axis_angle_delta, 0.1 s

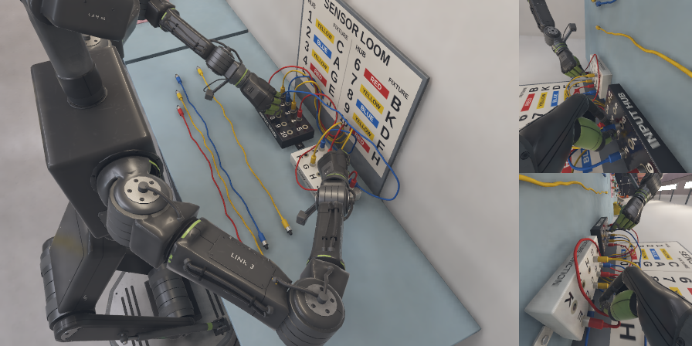R 546 -128 69, 74 12 -66, -2 99 16, 0, tips 12 42 124, 17 49 125, 7 45 63, -10 43 56, -22 42 51. L 493 161 71, 74 3 -67, -1 100 3, 2, tips 20 -35 125, 16 -58 126, 7 -45 63, -10 -43 56, -22 -42 51. Base. Camera 76 -614 896, 26 55 -79, 91 -42 0

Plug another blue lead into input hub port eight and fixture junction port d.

right position: 0.0 0.0 0.0; thumb: 0.5 1.2 -0.4; index: 0.3 -1.2 -0.5; middle: 0.0 0.0 0.0; ring: 0.0 0.0 0.0; little: 0.0 0.0 0.0
left position: -0.1 0.1 -0.3; rotation: -0.69 0.72 0.05 0.3; gripper: 0.0; thumb: 0.2 -1.5 -0.5; index: 0.2 1.4 -0.6; middle: 0.0 0.0 0.0; ring: 0.0 0.0 0.0; little: 0.0 0.0 0.0
base: 0.0 0.0 0.0
